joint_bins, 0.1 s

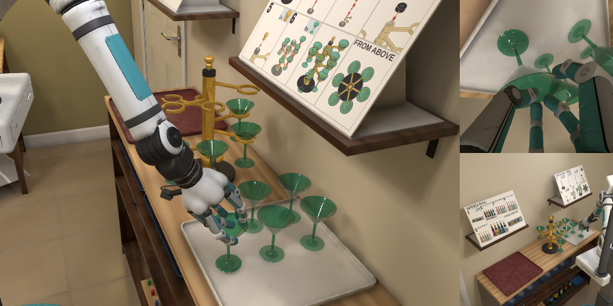R joints 37 41 107 86 21 -118, 617 -303 991, 59 0 -81, 81 1 59, 13, tips 0 -6 146, 44 -14 147, 11 15 147, -11 15 147, -46 -15 147. Torso joints 808. Base. Camera 417 -1045 1587, 21 85 -49, 97 -23 4

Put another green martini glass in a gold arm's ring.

131 125 133 130 130 123 22 128 128 128 128 128 128 128 128 128 128 128 128 128 128 128 128 128 128 128
